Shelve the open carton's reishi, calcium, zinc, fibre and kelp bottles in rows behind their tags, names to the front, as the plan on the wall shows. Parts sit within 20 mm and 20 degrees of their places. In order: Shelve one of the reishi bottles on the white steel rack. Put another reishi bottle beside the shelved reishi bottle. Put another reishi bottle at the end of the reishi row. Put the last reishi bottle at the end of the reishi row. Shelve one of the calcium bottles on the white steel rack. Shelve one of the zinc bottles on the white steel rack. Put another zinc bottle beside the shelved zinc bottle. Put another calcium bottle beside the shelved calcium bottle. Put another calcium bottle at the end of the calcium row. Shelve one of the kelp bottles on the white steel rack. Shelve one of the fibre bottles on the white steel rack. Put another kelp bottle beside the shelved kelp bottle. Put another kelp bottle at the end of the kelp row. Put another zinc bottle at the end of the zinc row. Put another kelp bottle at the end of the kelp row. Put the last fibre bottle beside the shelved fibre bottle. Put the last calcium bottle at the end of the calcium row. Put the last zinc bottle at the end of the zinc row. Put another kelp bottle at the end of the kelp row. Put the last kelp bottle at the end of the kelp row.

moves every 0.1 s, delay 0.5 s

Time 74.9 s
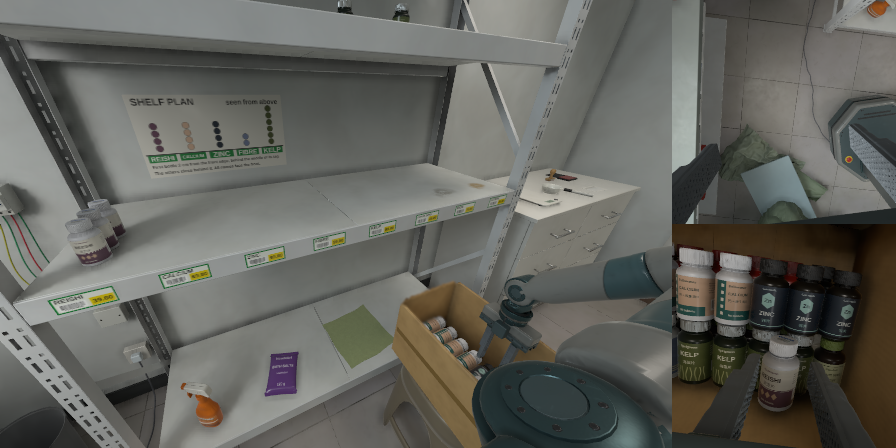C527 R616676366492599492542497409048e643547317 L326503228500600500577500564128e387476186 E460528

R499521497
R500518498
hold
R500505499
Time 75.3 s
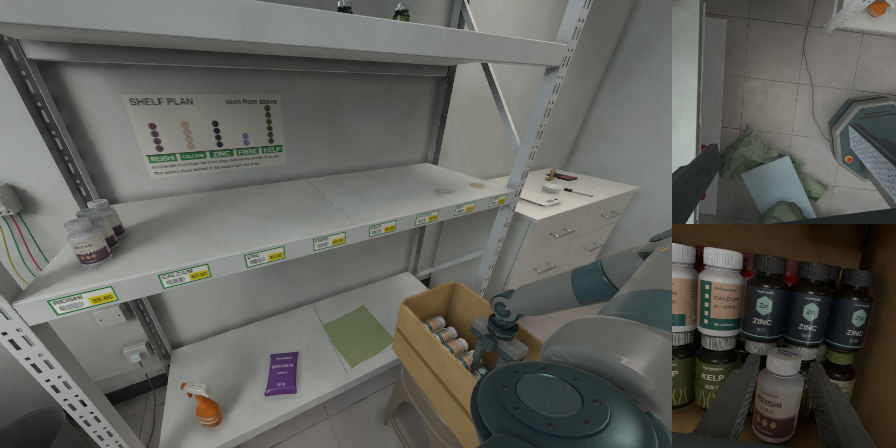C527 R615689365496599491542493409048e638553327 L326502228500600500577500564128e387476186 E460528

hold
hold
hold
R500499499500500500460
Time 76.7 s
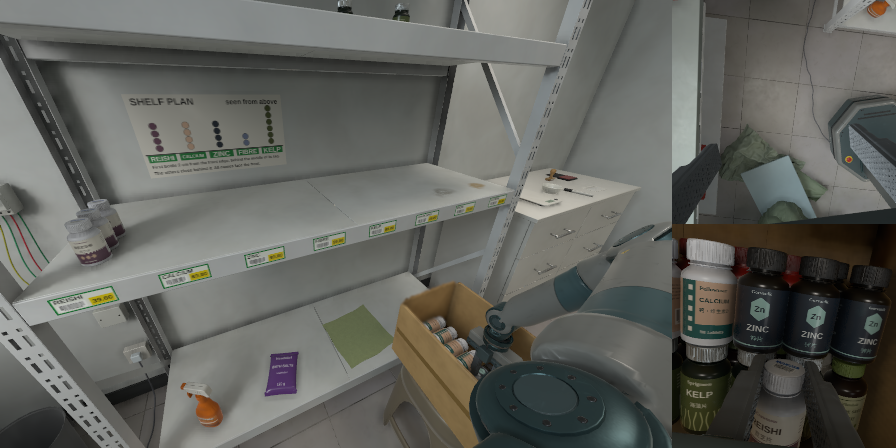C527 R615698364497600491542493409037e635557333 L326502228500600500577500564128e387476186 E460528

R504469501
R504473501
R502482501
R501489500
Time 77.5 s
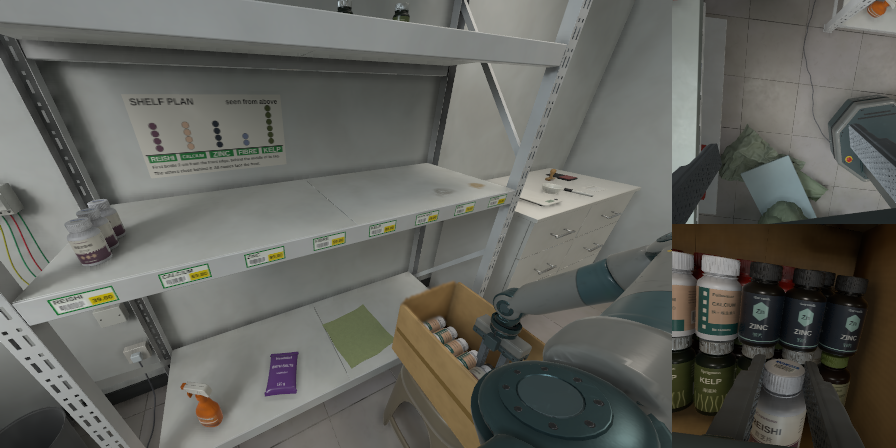C527 R617686365497600491542493409037e640551325 L326502228500600500577500564128e387476186 E460528

R499480512503496500500
R498466521505493500500
R495455527506491500500
R490446531507488501500e508489481
R483440532508487501500e508489480
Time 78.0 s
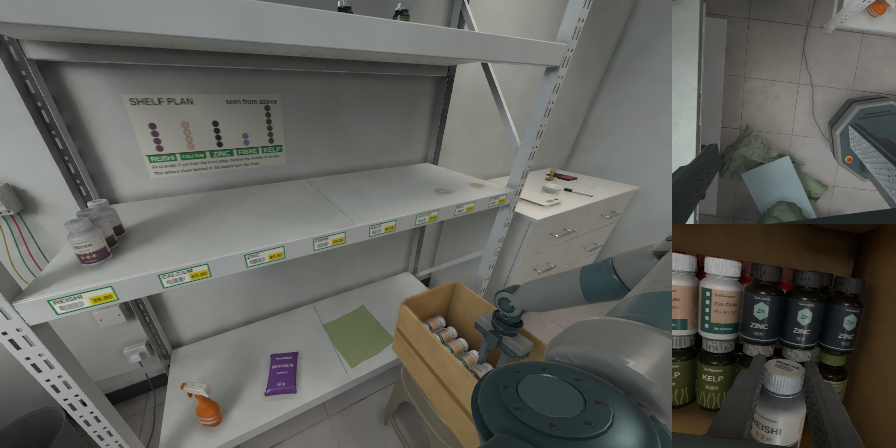C527 R617684365497600491542493409037e640550323 L326502228500600500577500564128e387476186 E460528

R472439530509486501500e506492484
R462441526509485501500
R451446521509485502500
R443451517508485502500
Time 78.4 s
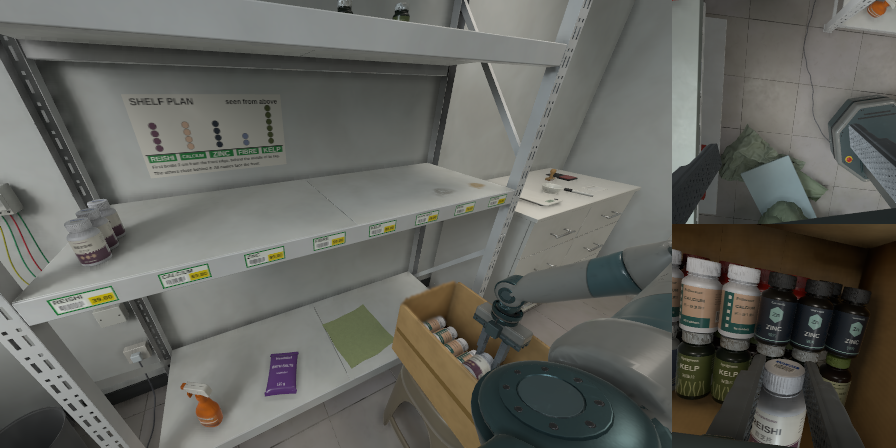C527 R617676371497600495547497412037e642548320 L326502228500600500577500564128e387476186 E460528

R437456513508485503500
R434459510508485503500
R432461507508485503500e495509514
R431462505508485503500
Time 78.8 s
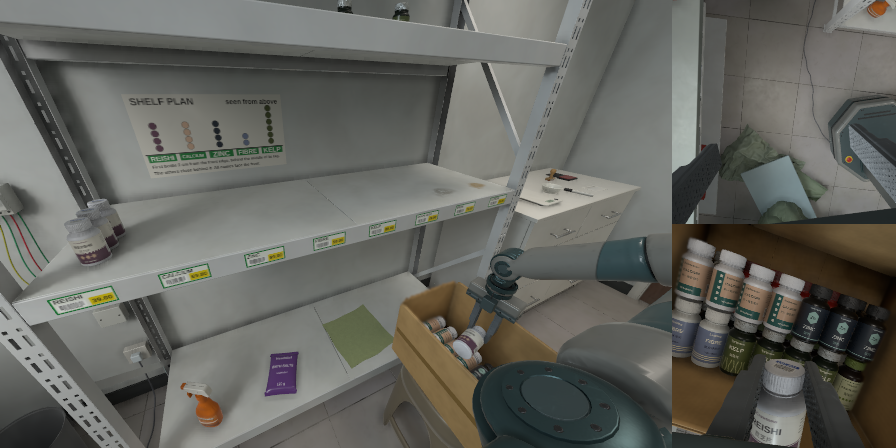C527 R609658381497600503560505420037e644545315 L326502228500600500577500564128e387476186 E460528

R430463504508486503500
R431463503508486503500
R430464503508486504500
R430464502508485504500
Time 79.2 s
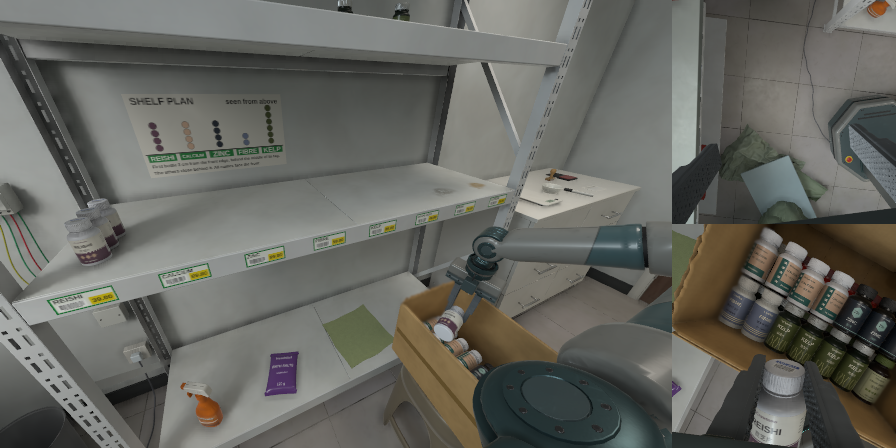C527 R591643386494599511572512432037e643544316 L326502228500600500577500564128e387476186 E460528

R430463501509486503500
R430463500509486503500
R430462499509486503500
R430462498509486503500
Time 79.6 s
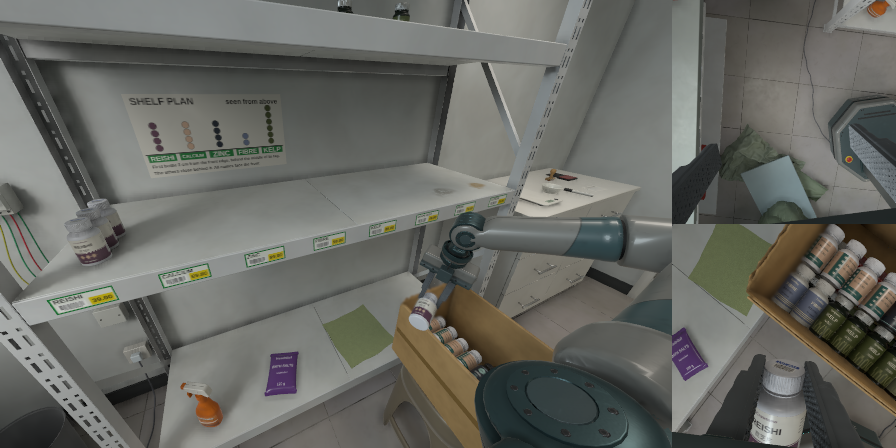C527 R569632388489598519581520445037e641547322 L326502228500600500577500564128e387476186 E460528

R430462497509486503500
R430462497510486503500
R431462496510486503500
R431461495510486503500e449511546
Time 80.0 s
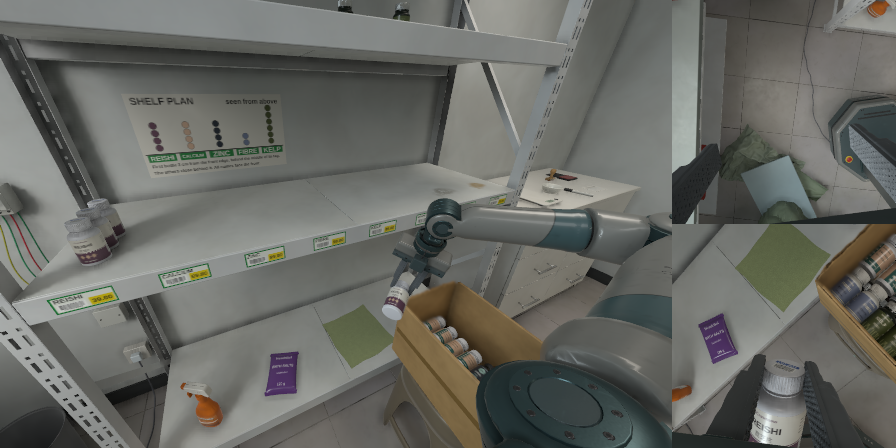C527 R547621388482595525588527461037e635552333 L326502228500600500577500564128e387476186 E460528

R431461493511487503500e446508544
R431460492511487503500e440503543
R431461490512487503500e439501539
R431461488512487503500
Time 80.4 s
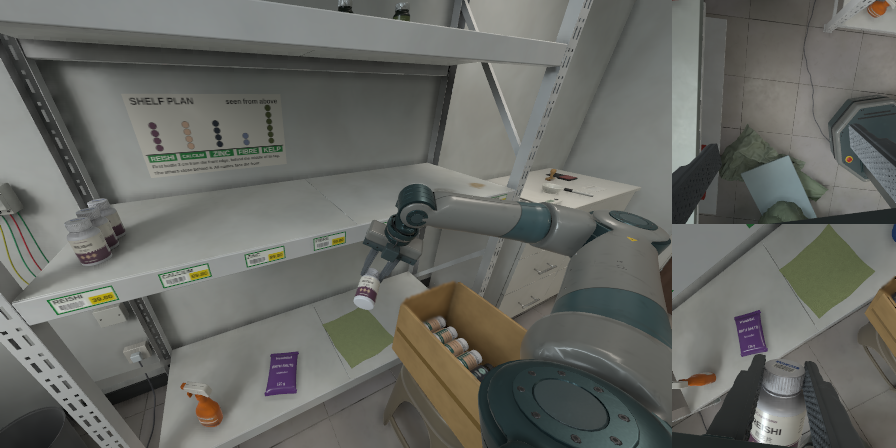C527 R525609388475592531592532477037e624557347 L326502228500600500577500564128e387476186 E460528

R431461486513487503500
R431462485514488504500
R431463484516488504500
R431464483516488504500
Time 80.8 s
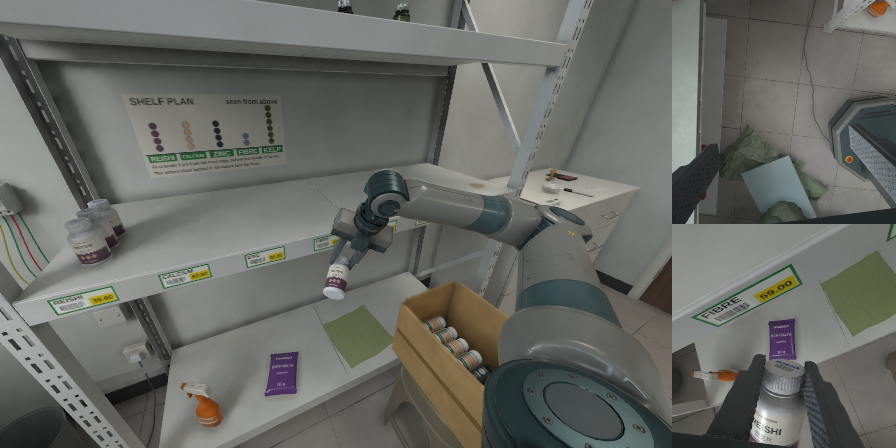C527 R503598387468587537593537495037e607561361 L326503228500600500577500564128e387476185 E460528

R430465481517488505500
R430465481517488505500e431489513
R430466480518489505500e432488510
R430466479519489505500
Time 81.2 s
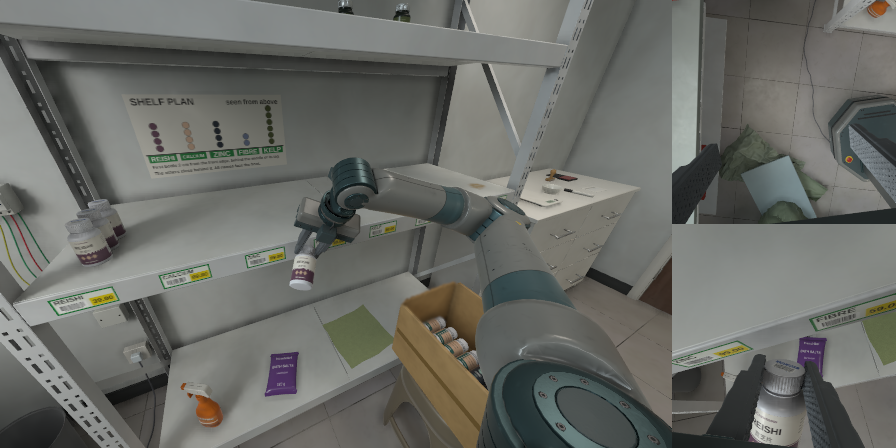C527 R482586383460580544591539513037e587560372 L326503228500600500577500564128e388476185 E460528

R430467478519490505500
R430468477519490505500
R431468476519490505500
R431469476520491505500
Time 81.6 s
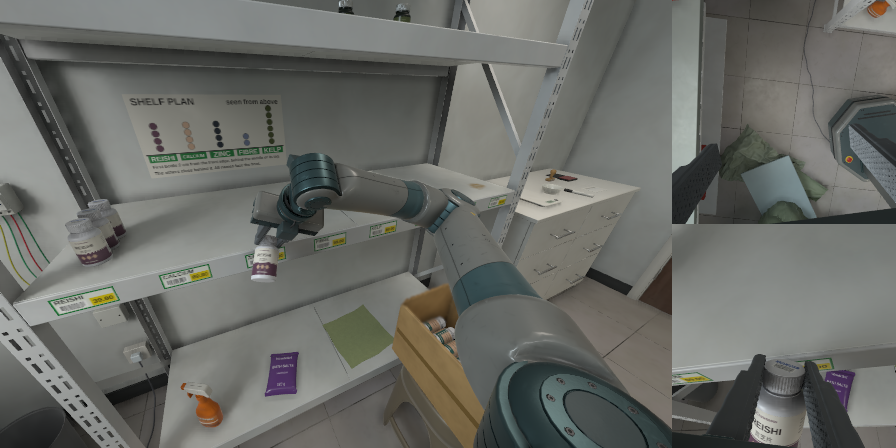C527 R460576378450570551587538532037e565558378 L326503228500600500577500564128e388476185 E460528

R431471476520491505500
R430473477521492505500
R429476477521492505500
R428479478522492505500
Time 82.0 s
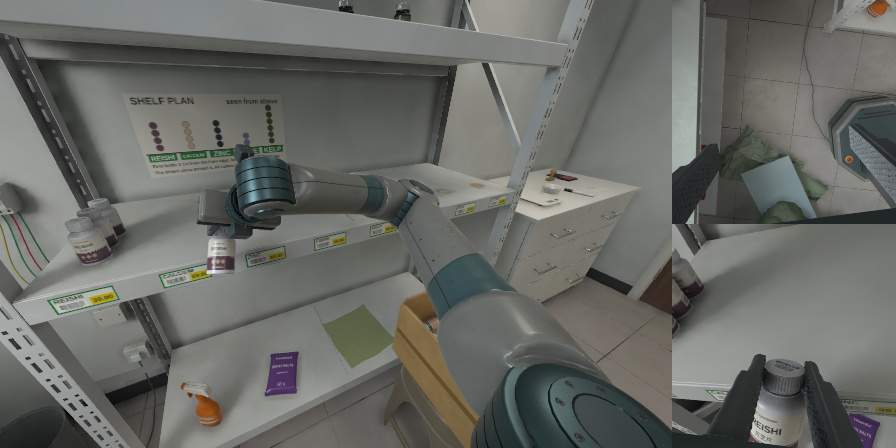C527 R437565372441556558581534548037e543553379 L326503228500600500577500564128e388476185 E460528

R427483479522493505500
R427487481522493504500
R431496485521494504500
R438505489519494504500
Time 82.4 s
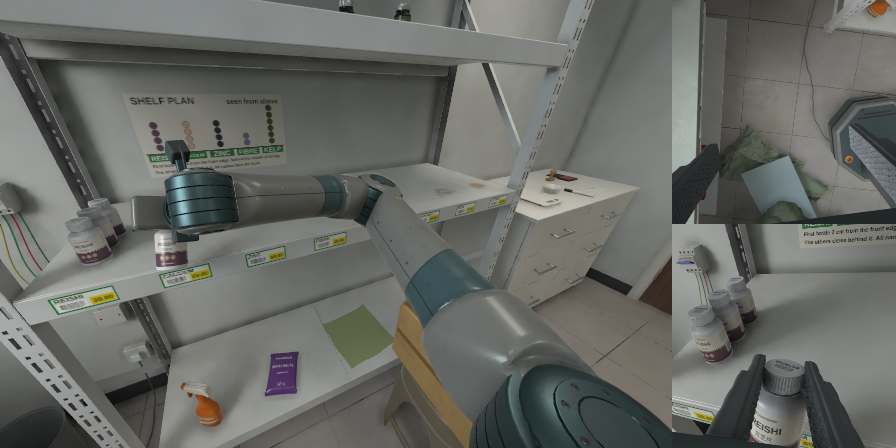C527 R415556365433540563574526562037e522549376 L326503228500600500577500564128e388476185 E460528

R451516496514495503500
R464523503510496502500
R479524507506498501500
R490522508
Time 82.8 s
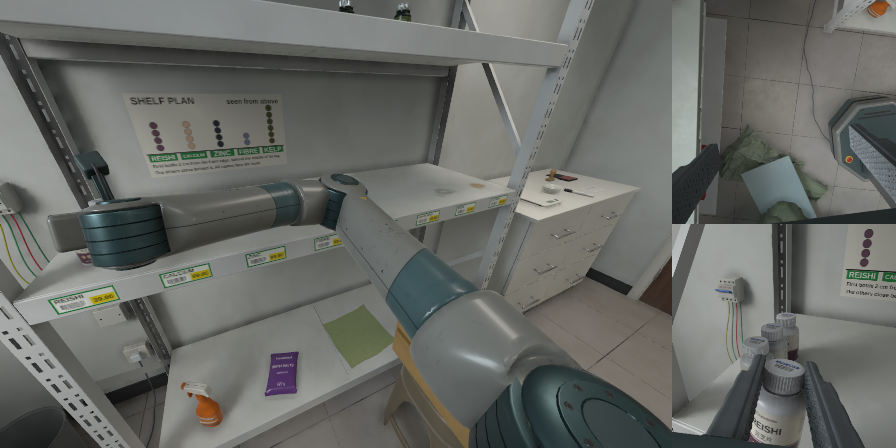C527 R392550358427522565568513572037e504547370 L326503228500600500577500564128e388476185 E460528

R497514506
hold
hold
hold
